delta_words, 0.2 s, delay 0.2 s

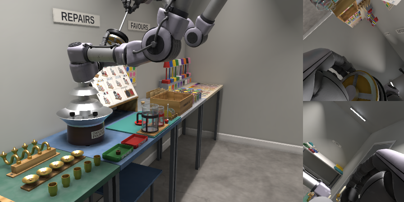R -99 -151 1131, -30 78 -55, -34 -63 -70, 19, tips 13 28 124, 22 62 125, 5 61 125, -12 43 56, -28 40 51. L -154 -3 1042, 29 -82 50, -42 -58 -70, 82, tips 16 0 124, 25 -95 125, 5 -98 125, -15 -91 121, -37 -88 109. Base. Camera 513, 0 23 97, 100 -1 0

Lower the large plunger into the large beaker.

R up 1 tipaway 0 close 15t506541481i498476489m500478488r500500500l500500500 L up 1 near 2 tipaway 11 ccw 32 tipleft 20 close 15t501469498i499517501m500509500r500505500l499498499 B500500500
